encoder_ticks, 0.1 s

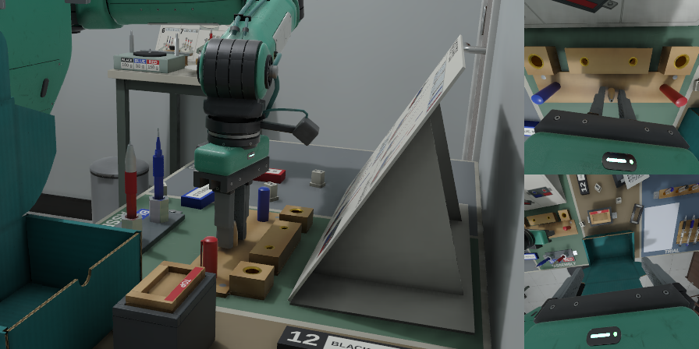R joints 151 69 -123 111 -63 106 -140, 442 -409 1140, 0 0 -100, 0 -100 0, 110. L joints 94 2 -102 89 94 -78 74, 517 -120 842, 0 0 -100, -22 -98 0, 24. Torso joints 545. Camera 737 -879 1156, -22 93 -28, 97 25 4
3770,2836,645,3312,1336,3258,451,110,3116,2068,885,3059,3116,1162,2889,24,545

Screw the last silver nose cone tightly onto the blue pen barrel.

3769,2836,645,3312,1335,3257,451,110,3114,2070,886,3061,3114,1165,2889,0,545
